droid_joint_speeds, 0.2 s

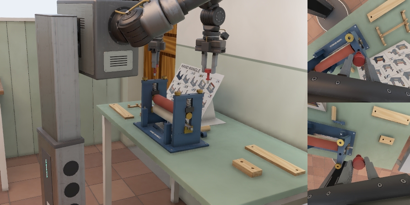R joints 129 39 -119 132 -68 20 -18, 411 -261 354, 0 0 -100, 29 -96 0, 31. L joints 115 20 -108 122 -70 15 137, 435 136 315, 0 1 -100, 81 59 0, 31. Torso joints 837. Base. Camera -540 -1205 582, 57 78 -27, 81 -58 3

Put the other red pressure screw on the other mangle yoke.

[-0.06, -0.14, 0.07, 0.08, 0.10, -0.06, -1.44, 0.83, -0.01, 0.00, -0.01, 0.00, 0.00, -0.02, 0.00, 0.83, 0.006, 0.000, 0.000, 0.00]
